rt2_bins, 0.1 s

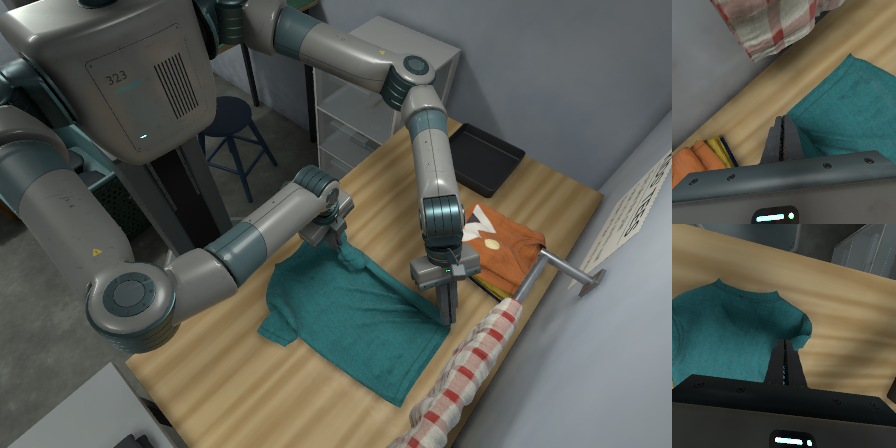R 502 119 848, -1 21 -98, 0 98 21, 3. L 809 147 837, 41 -16 -90, -54 -84 -10, 4. Base. Camera 822 -233 1608, -38 43 -82, 75 67 0

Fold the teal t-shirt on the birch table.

0 128 126 128 130 128 128 255 128 126 128 129 128 129 243 128 128 128
